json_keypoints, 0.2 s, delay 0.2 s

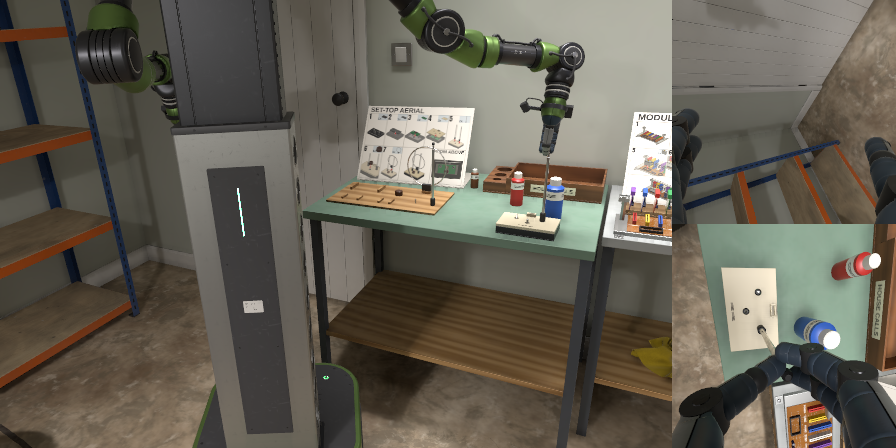R 157 -785 983, 27 -2 -96, 87 -43 25, 0, tips 0 -7 144, 12 2 144, -12 10 147. L 315 221 1081, 87 0 -50, -50 0 -87, 126, tips 0 75 145, 12 -74 147, -12 -74 147. Base. Camera -1258 -238 1367, 93 3 -37, 0 -100 -6
{"right": {"points": [125.4, -781.7, 1098.5, 148.8, -780.3, 980.4, 166.1, -789.0, 985.4], "thumb": [0.0, -7.2, 144.2], "index": [11.5, 2.0, 144.1], "middle": [-11.5, 9.8, 146.8]}, "left": {"points": [211.3, 221.4, 1140.6, 278.7, 221.4, 1017.3, 351.8, 221.3, 1143.8], "thumb": [0.0, 75.1, 145.5], "index": [11.5, -74.0, 146.6], "middle": [-11.5, -74.0, 146.6]}, "base": [0.0, 0.0, 0.000]}

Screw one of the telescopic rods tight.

{"right": {"points": [148.6, -758.6, 1098.5, 161.8, -778.1, 980.4, 162.8, -797.4, 985.4], "thumb": [0.0, 1.6, 140.3], "index": [11.5, -1.8, 142.3], "middle": [-11.5, -3.2, 141.4]}, "left": {"points": [211.3, 221.1, 1140.7, 278.7, 221.1, 1017.5, 351.7, 221.0, 1144.0], "thumb": [0.0, 75.2, 145.4], "index": [11.5, -74.1, 146.5], "middle": [-11.5, -74.1, 146.5]}, "base": [-0.1, -0.1, 0.000]}
